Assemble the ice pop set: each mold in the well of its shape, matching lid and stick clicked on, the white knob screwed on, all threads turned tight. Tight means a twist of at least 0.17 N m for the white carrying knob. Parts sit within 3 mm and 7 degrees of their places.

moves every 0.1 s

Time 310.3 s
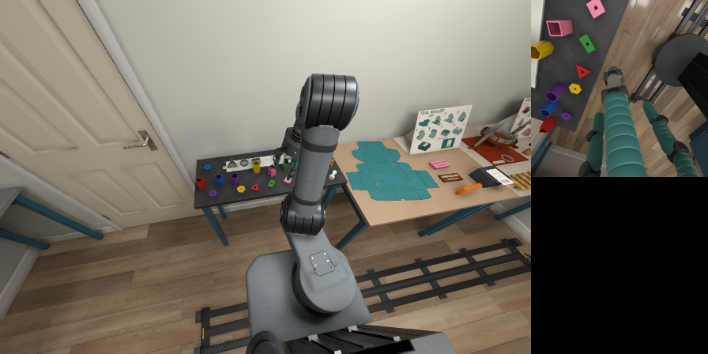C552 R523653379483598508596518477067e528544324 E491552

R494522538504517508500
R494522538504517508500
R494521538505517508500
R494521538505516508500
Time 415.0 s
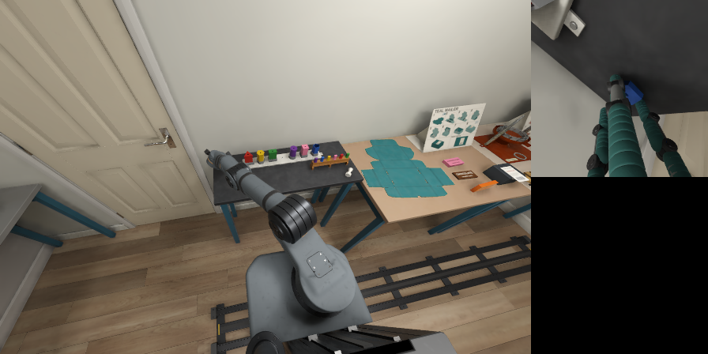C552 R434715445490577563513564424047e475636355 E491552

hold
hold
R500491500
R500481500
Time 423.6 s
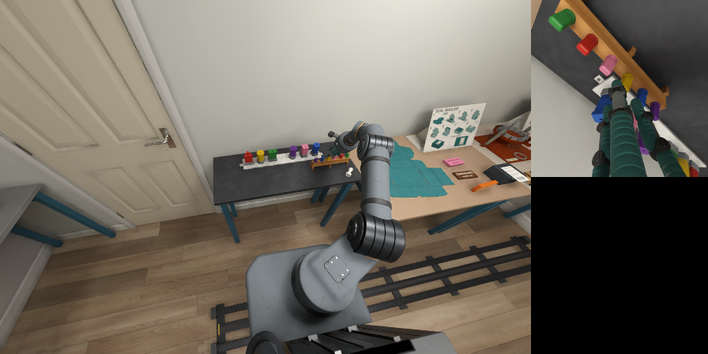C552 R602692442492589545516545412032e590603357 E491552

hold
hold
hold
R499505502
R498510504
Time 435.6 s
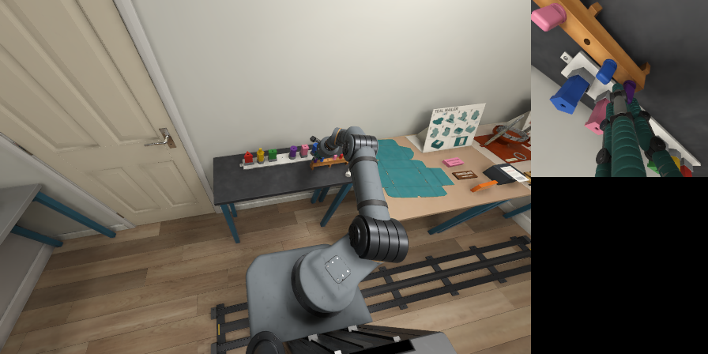C552 R580699442491589544516545412021e579604359 E491552

R500493500
R500483500
R500471500
R500463500
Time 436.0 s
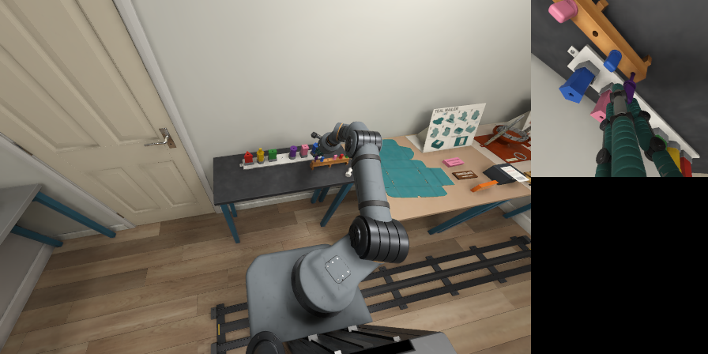C552 R580690442491589545516545412021e579599357 E491552

R498456502e498475494
R493453505
R481461512
R469473519
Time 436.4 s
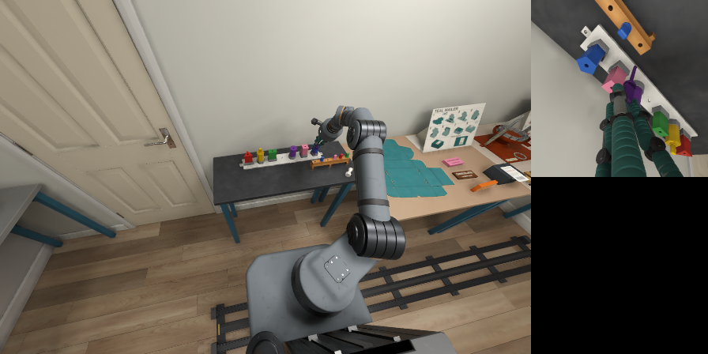C552 R574672445491589544516545412021e576588357 E491552

R460487526
R457496528
R458499527
R462498525
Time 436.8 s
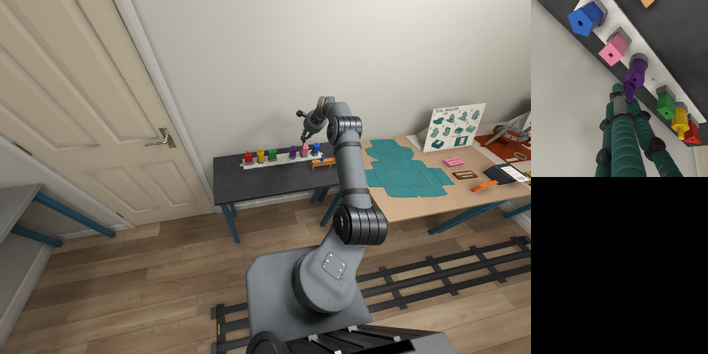C552 R557670456491590544517544412021e563591365 E491552

R467500521501499500500
R473504517
R483508511
R491509506
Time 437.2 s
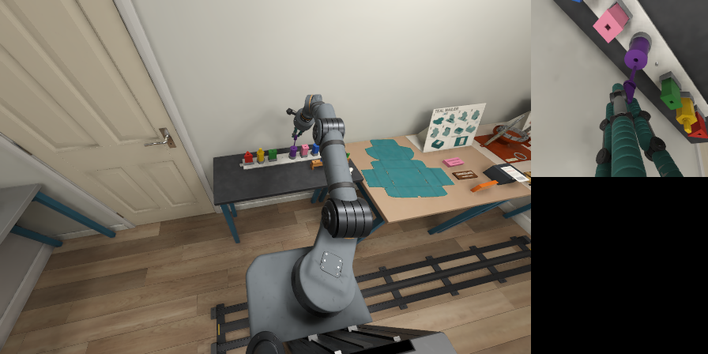C552 R547672463491589544517545412021e554597372 E491552

R498506502
hold
hold
R499500500
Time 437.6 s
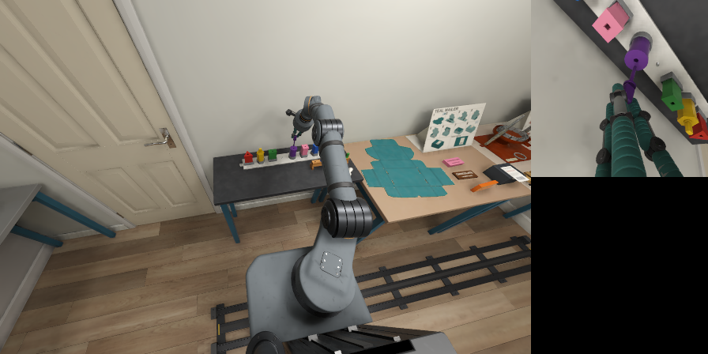C552 R546673463491589544517545412021e553598372 E491552

hold
hold
R501506500
R501511500
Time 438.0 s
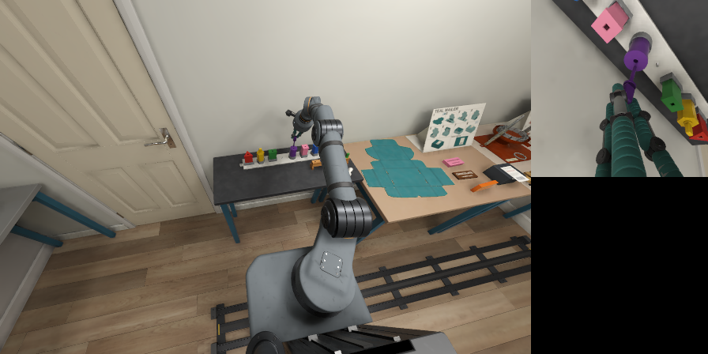C552 R546675463491589544517545412021e553599373 E491552

R501512500
R500511500
R500513500
R500517500
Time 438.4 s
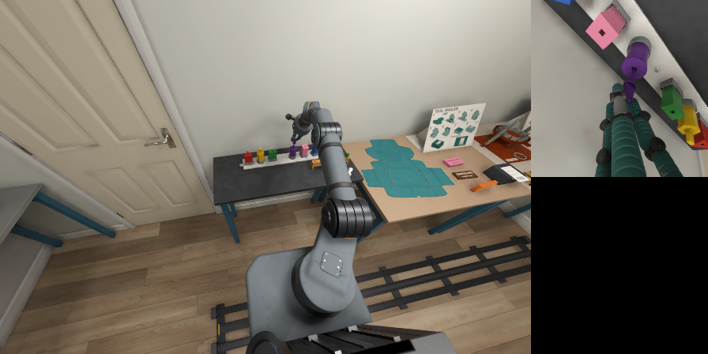C552 R547680463491589544517545412021e553602373 E491552

R500521501e501518502
R500523500
R500520500
R500514500
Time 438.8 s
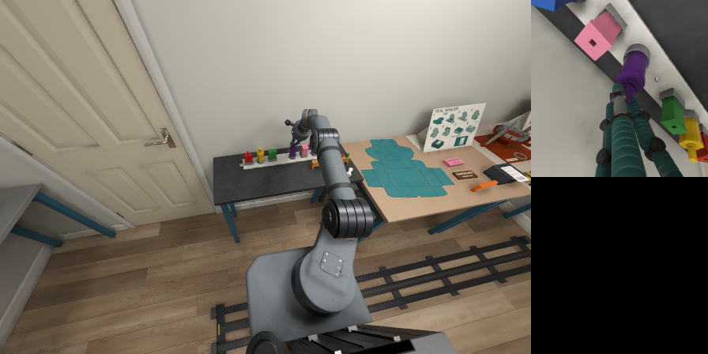C552 R546689463491589544517545412021e553608373 E491552

R500509500
R500508499
R499510499
R499513499
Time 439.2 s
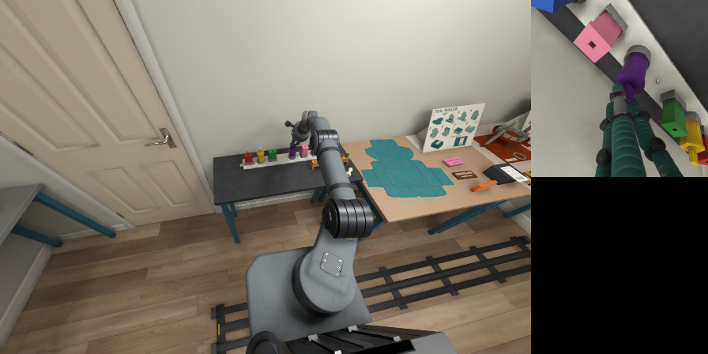C552 R547690464491589545517546413021e553610375 E491552

R499514499
hold
hold
R499517498
R499519498
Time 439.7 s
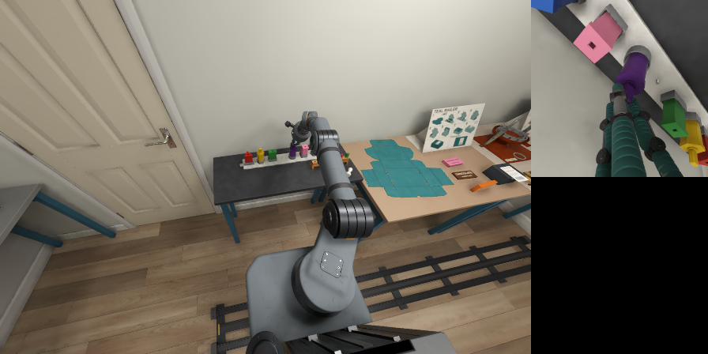C552 R547690465491589546517547413021e554610375 E491552

R499519498
hold
R499519498498500500500
hold
hold
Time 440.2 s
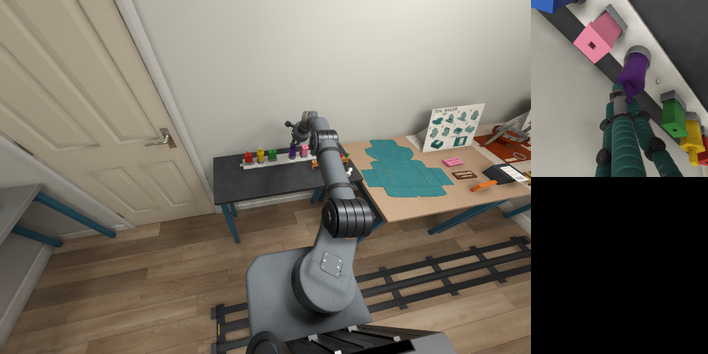C552 R547690465491589545517546413021e554610375 E491552

hold
R499510498
R499503498498500500510
R499501499
hold
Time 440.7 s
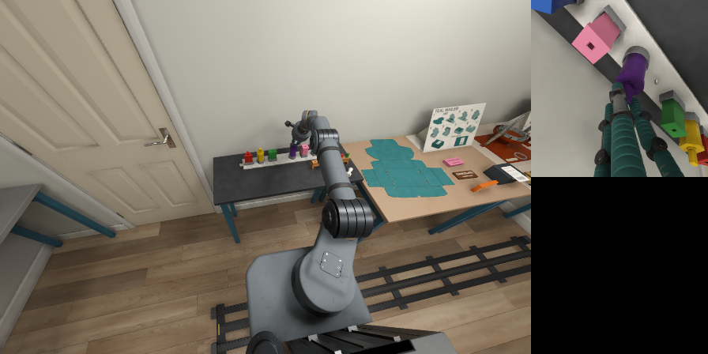C552 R547690463491589544517545412028e553609373 E491552

hold
R500499499
hold
hold
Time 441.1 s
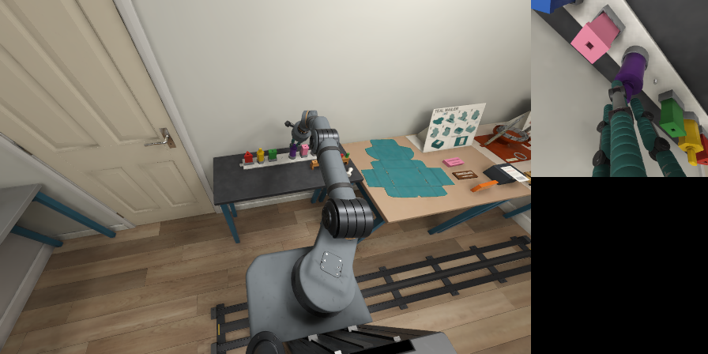C552 R546690463491589544517545412031e553609373 E491552

R500495500
R500489500500500500505
R500484500
R500483500
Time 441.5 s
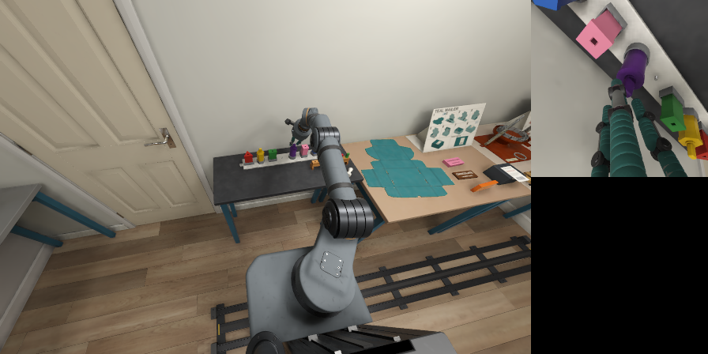C552 R547686463491589544517545412036e553606373 E491552

R500486500
R500490500
R500495500
hold
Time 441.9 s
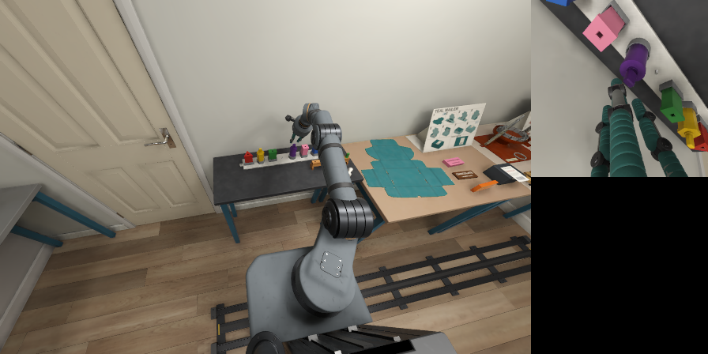C552 R546681463491589544517545412036e553603373 E491552

hold
B500499500
B500490500
B501476500
B501461500
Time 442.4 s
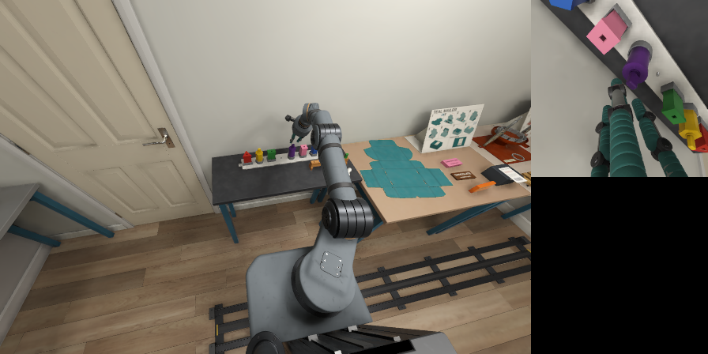C552 R547681463491589544517545412036e555603374 E491552

B501452499
B502451499
B501459499
B500472500
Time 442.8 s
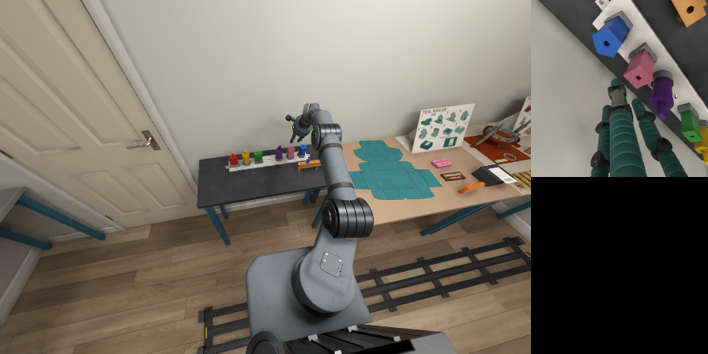C552 R546682463491589544517545412036e552603372 E491552

hold
hold
hold
hold
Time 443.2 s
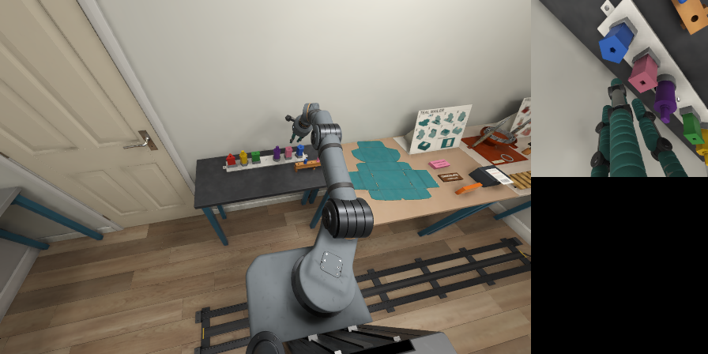C552 R547681463491589544517545412036e554603373 E491552

hold
hold
hold
hold
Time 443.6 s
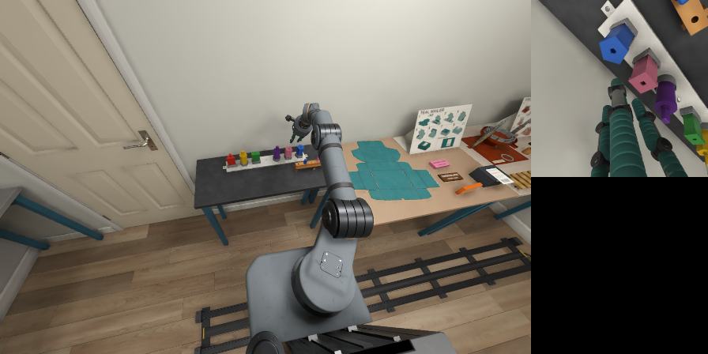C552 R547681463491589544517545412036e553603373 E491552

hold
hold
R505502493
R510504484501500500500
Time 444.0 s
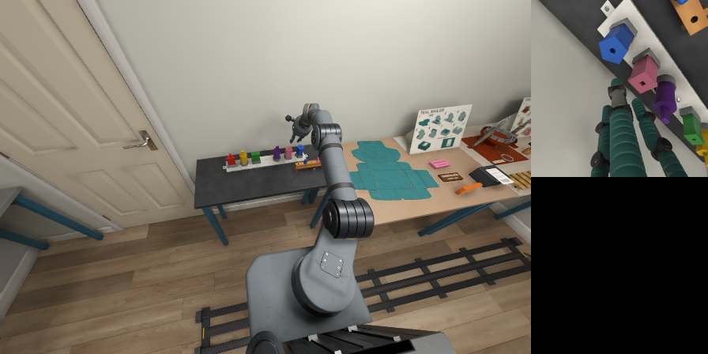C552 R547682462491589544517545412036e554602372 E491552

R518506473502500500500
R523507466503500501500
R525510462503500501500
R525512460502500501500
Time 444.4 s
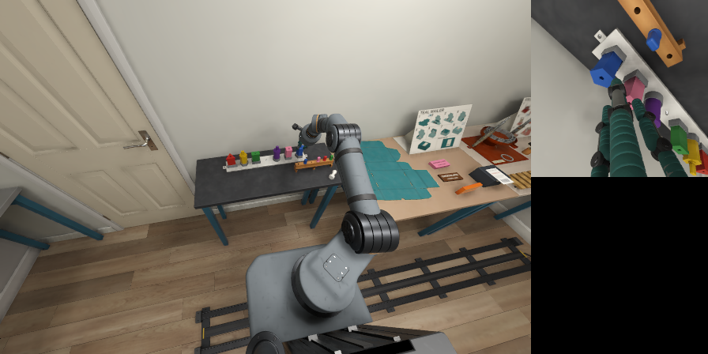C552 R556685449491587548517549414036e564595360 E491552

R522513465502500501500
R519513471
R512513481
R506512489500500500500
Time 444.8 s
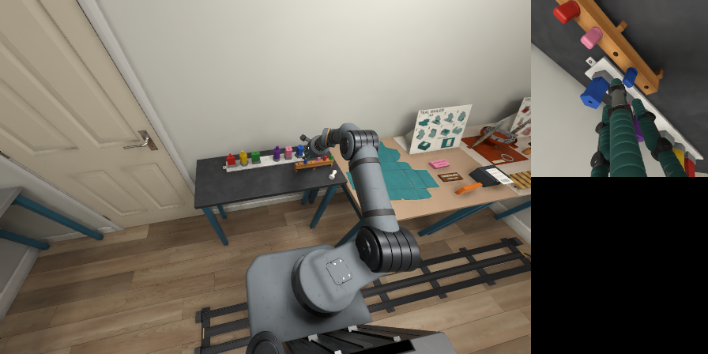C552 R564690436491586550516551416036e571594351 E491552

R502508496
hold
hold
R499504503
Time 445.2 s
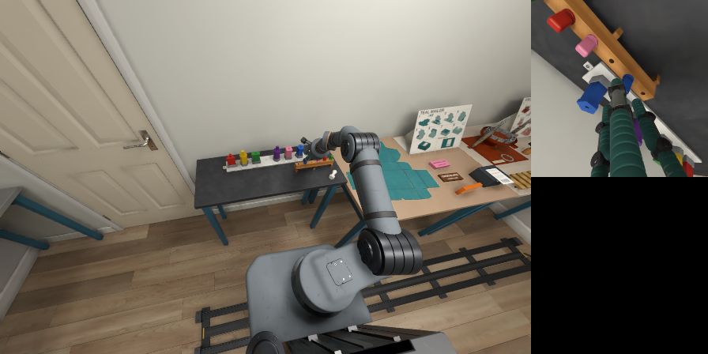C552 R565692435491586550516551416036e572595350 E491552

R498508506499499501500
R497511507
R498511507500500500500
R498509506
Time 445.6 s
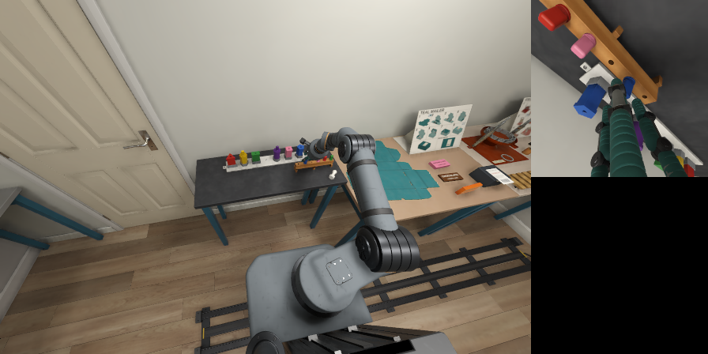C552 R564697437490586549517550415036e571599353 E491552

R500507505501500500474
R500505503
R500504501
R500502500
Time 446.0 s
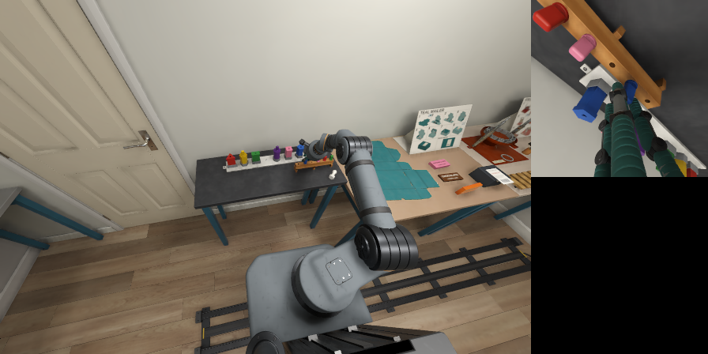C552 R564699439490586550517551416023e571602354 E491552

hold
hold
hold
hold
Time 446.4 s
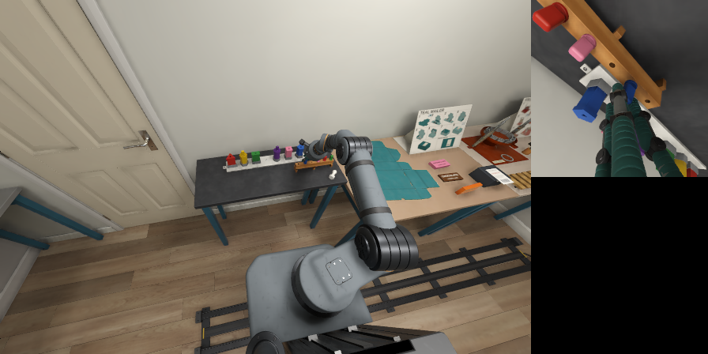C552 R564699439490586550517551416022e571602354 E491552

hold
hold
R500493500
R500484500
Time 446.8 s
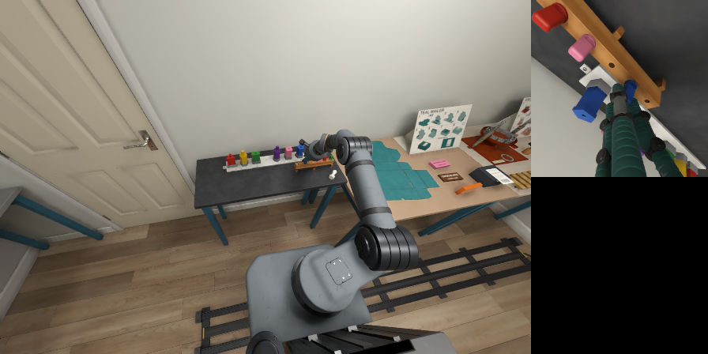C552 R564698439490586550517551416021e571601353 E491552

R500472501e500480496
R500465501e500476495
R499458503e499473496
R498456509e498477499
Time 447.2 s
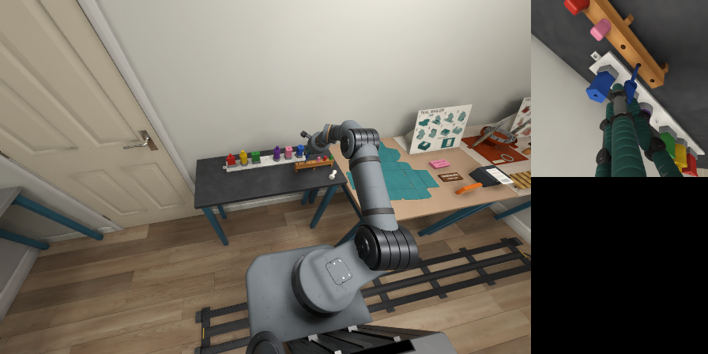C552 R563684439490586550517552416021e571591351 E491552

R496463522
R494474535
R492485543
R492492544
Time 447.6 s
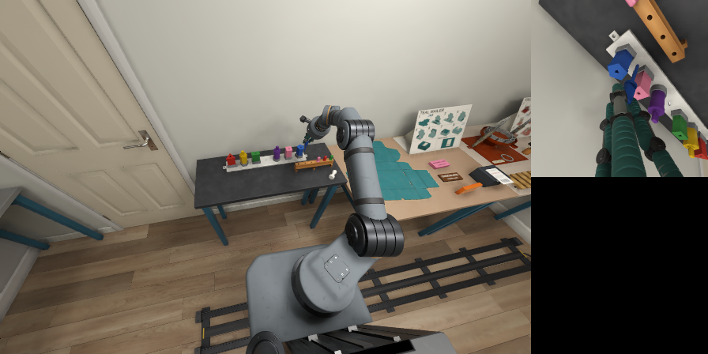C552 R561671452489586549517550415021e568590360 E491552

R493497538501501500500
R495501529
R498505519
R499508510
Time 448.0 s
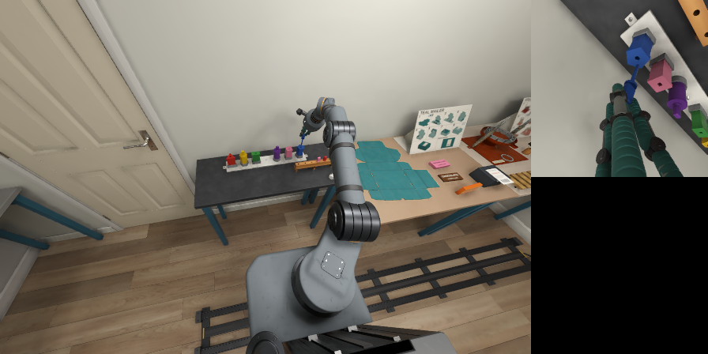C552 R559672465489586549516551415021e562599370 E491552

R500506504
hold
hold
hold
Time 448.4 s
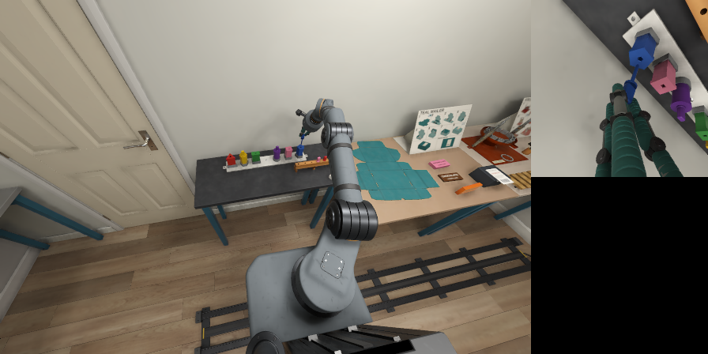C552 R559673466490586550516551416021e562601371 E491552

hold
hold
R501506500
R501511500
R501512500
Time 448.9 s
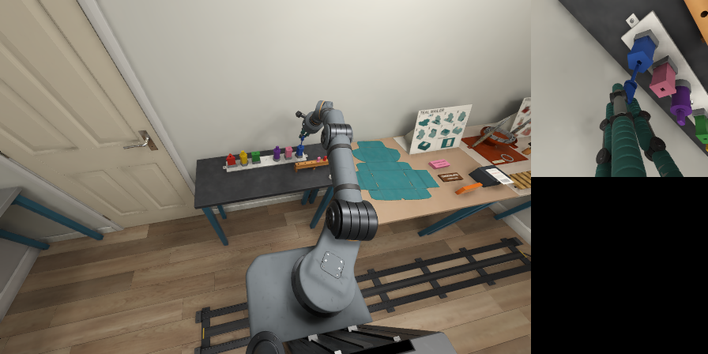C552 R559676466490586550516551416021e562602371 E491552

R501511500
R500513500
R499517500
R500521500
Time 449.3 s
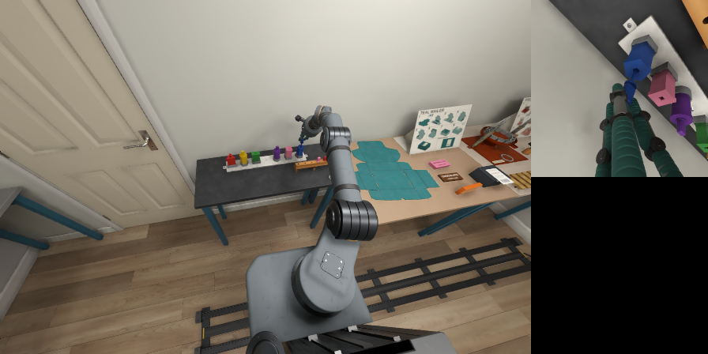C552 R559683466490586550516551416021e562605372 E491552

R500524500
R501520500
R500515500
R500511500
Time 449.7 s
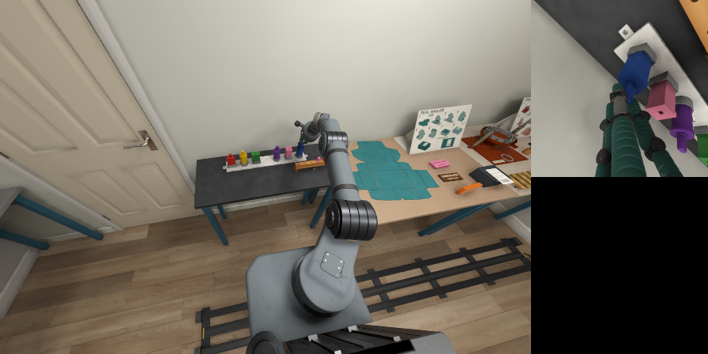C552 R559690466490586550516551416021e562611373 E491552

R500510498e501509500
R500514499e501511499
R500518499
R500518499
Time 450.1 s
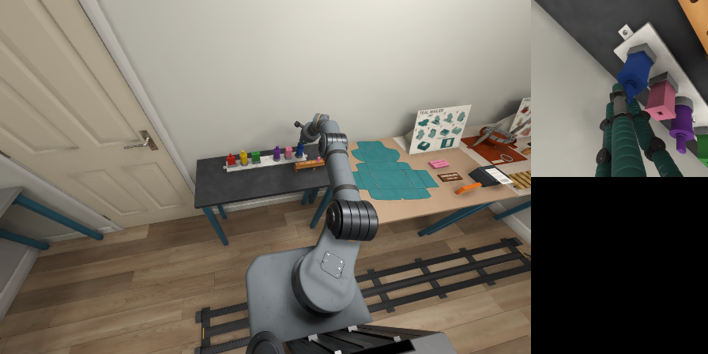C552 R559690467490585551516552416021e562613374 E491552

hold
hold
R500510499
R500503499498500500510
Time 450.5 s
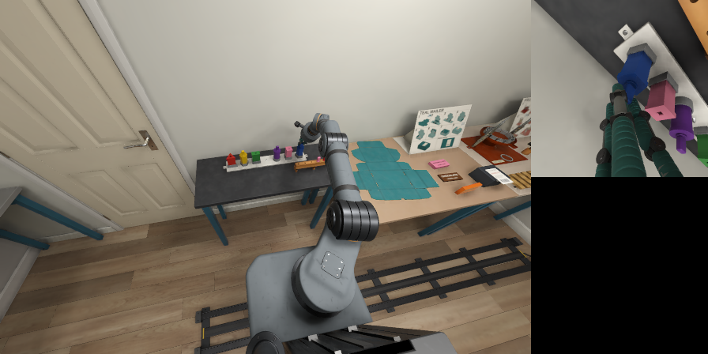C552 R559690466490585551516552416021e562612373 E491552

R500502499
R500501499
hold
hold
